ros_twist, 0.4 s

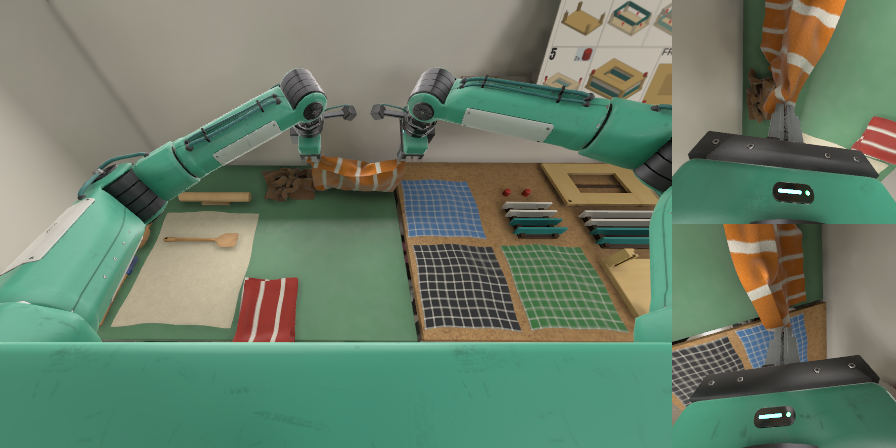R 670 -175 1046, 32 2 -95, 95 -2 32, 2. L 670 57 1043, 30 -2 -95, -95 0 -30, 3. Base. Head 0 55. Camera 129 -1 1505, 57 0 -82, 0 -100 0

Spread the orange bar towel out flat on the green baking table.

right_twist: {linear: {x: -0.033, y: -0.008, z: 0.157}, angular: {x: -0.03, y: -0.23, z: 0.00}}
right_gripper: {position: 0.004}
left_twist: {linear: {x: -0.033, y: 0.018, z: 0.157}, angular: {x: 0.02, y: -0.23, z: 0.00}}
left_gripper: {position: 0.004}
cmd_vel: {linear: {x: 0.000, y: 0.000}, angular: {z: 0.000}}
head: {pan: 0.00, tilt: 0.00}
